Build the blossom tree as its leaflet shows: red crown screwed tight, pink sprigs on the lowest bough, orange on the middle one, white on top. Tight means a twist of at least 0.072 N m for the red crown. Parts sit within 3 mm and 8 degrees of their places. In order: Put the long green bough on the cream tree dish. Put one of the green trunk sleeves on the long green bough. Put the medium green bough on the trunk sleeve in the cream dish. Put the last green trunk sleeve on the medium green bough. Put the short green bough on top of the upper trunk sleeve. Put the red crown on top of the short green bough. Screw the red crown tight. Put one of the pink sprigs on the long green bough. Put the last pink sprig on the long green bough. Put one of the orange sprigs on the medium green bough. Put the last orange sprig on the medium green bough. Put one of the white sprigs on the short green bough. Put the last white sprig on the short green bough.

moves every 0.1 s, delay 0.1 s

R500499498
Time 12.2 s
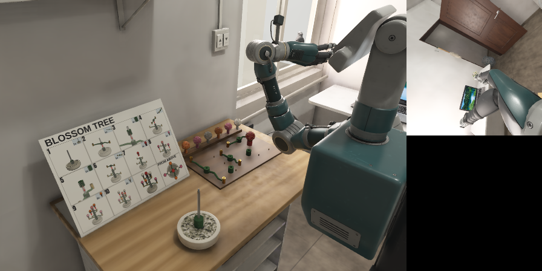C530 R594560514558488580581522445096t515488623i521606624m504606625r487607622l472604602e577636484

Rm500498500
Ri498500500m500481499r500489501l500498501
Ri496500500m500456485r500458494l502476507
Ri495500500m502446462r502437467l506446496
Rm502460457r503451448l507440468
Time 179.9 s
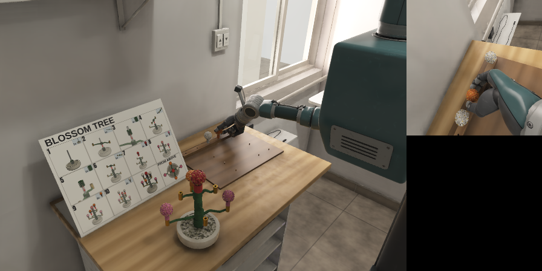C530 R518661539419558504541552575030t515525624i523570625m506570625r491540564l479540558e615613471

hold
R500498499
R500492499
R501484498
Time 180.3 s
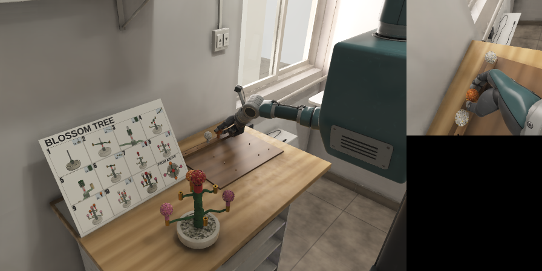C530 R518661539419558504541552575030t515525624i524569625m506570625r490541563l479540557e615613471

R502479493
R502479485501498501500
R503482470501496501500e520500497
R506486456500495500500e526502493
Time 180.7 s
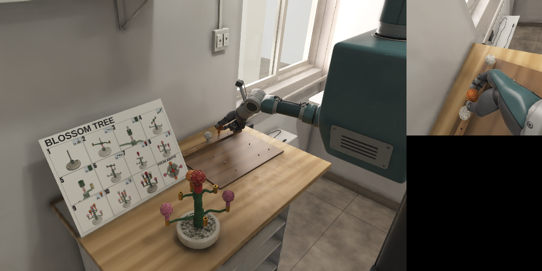C530 R519654537418558504540551576030t515525624i524569625m506570625r490541563l479540557e618612472

R509485443500493500500e530503488
R509484435501491500500e531504485
R508481430501491501500e529503485
R505480429501491501500e524502486
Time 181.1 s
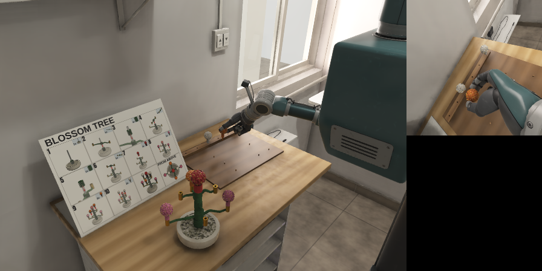C530 R522647515418558497533551579030t515525624i524569625m506570625r490541563l479540557e630614467

R502477431501491500500
R500475431501490500500
R497473432500490500500
R495471432500491500500e494509490
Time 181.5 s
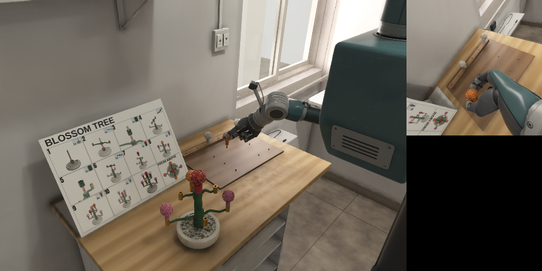C530 R524638487419557488523550584030t515525624i524569625m506570625r490541563l479540557e637615462

R492469433501491500500e484511491
R490469432501491501500e477513489
R489473431501490501500e472515485
R490479429501490500500e470515481
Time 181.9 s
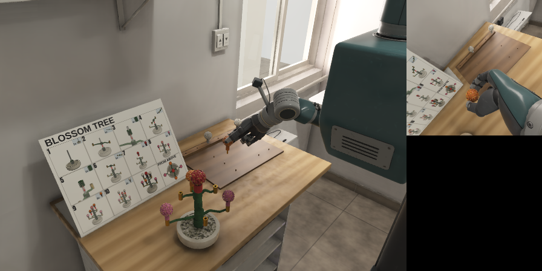C530 R522626460421557479512549586030t515525624i524569625m506570625r490541563l479540557e631620457

R491488428501490500500e471515476
R492495427500490500500e475514471
R494504428500490500500e482513469
R495510431501491501500e487511469
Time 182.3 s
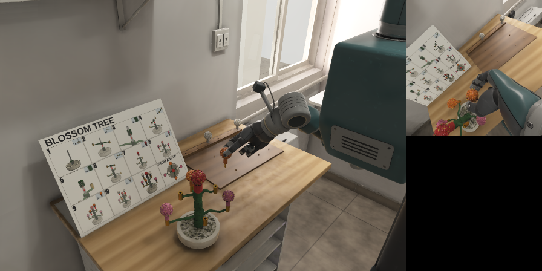C530 R519620431424557469501549587030t515525624i524569625m506570625r490541563l479540557e619626447

R496514440501492501500e493508473
R497514450500494500500e496505478
R498511465500495500500e498502485
R499509477
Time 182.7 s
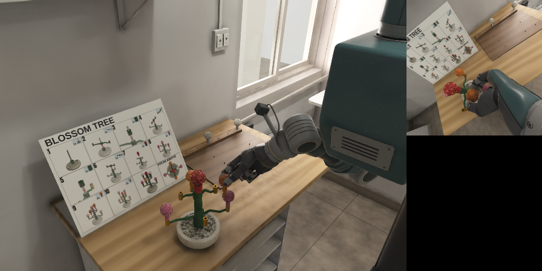C530 R518625406427557461491548587030t515525624i524569625m506570625r490541563l479540557e615630436

R499505489
R500502495500499500500
hold
R500500499
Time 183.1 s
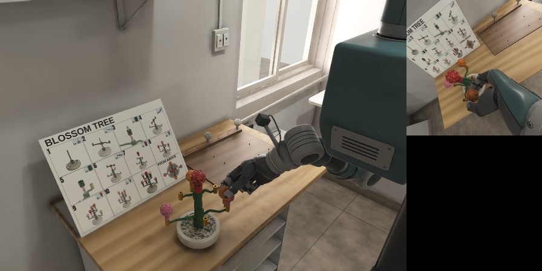C530 R517627400428557459489548587030t515525624i524569625m506570625r490541563l479540557e615630433

hold
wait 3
R500501500
hold
hold
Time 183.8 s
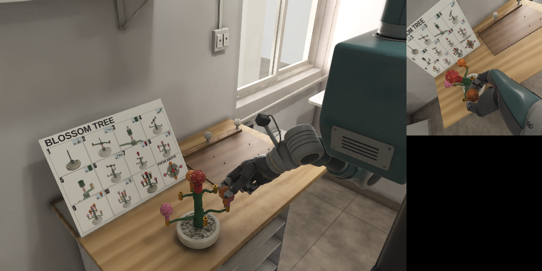C530 R518627401429557459488548587030t515525624i524569625m506570625r490541563l479540557e616630433

hold
R493500494
R486500490
R478501485e477502488
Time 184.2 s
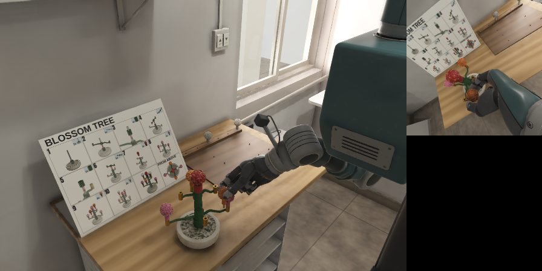C530 R516627400429557459488548587030t515525624i524569625m506570625r490541563l479540557e615630432

R476501484e475501488
R478501486e478500489
R484501489e484500491
R490502493
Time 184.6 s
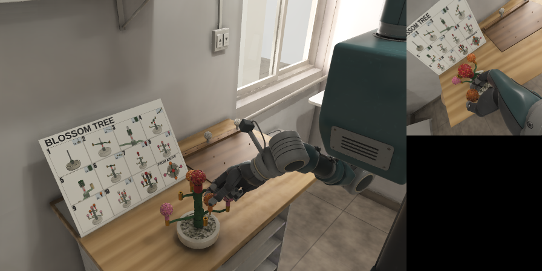C530 R507628394429557459488548587030t515525624i524569625m506570625r490541563l479540557e606631427

R495504496
R498505498
R499505499
R500505499
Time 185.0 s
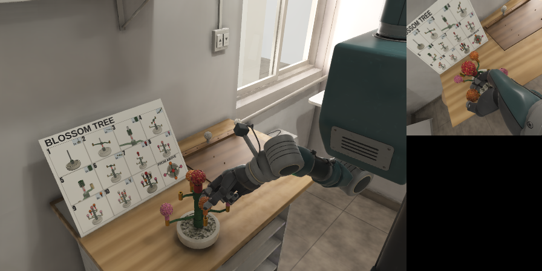C530 R505629393429557459488548587030t515525624i524569625m506570625r490541563l479540557e604631426

R500505499
R501504499
hold
hold
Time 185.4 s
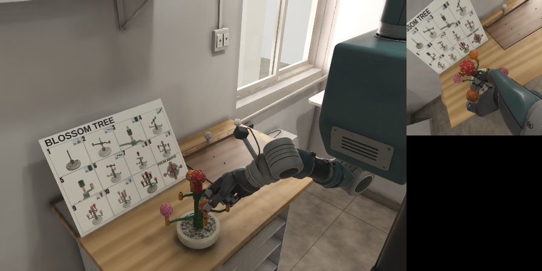C530 R505631393429557459488548587030t515525624i524569625m506570625r490541563l479540557e605631426

hold
R500503499
R500505499
R501507500
R501505500
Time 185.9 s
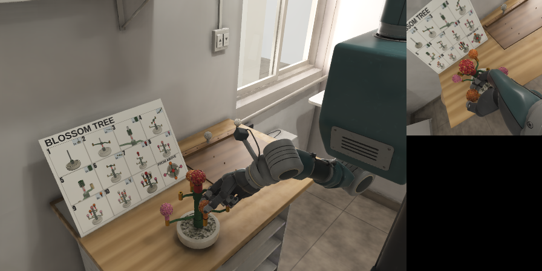C530 R505632393429557459488548587030t515525624i524569625m506570625r490541563l479540557e605631426

R501504499
hold
Rt499503499m500498499
hold
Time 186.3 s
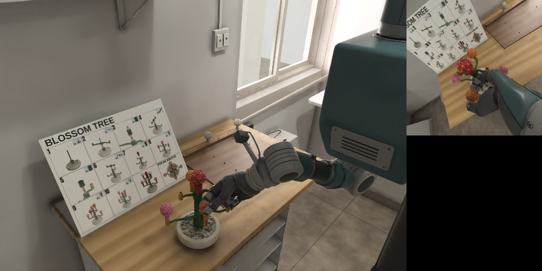C530 R505634393429557459488548587030t515525625i524569625m506570625r490541563l479540557e606631426

hold
Rt499501500m500499500
R500500499500501500500t500500501i500501500m500500501
Rt500499500m500501500
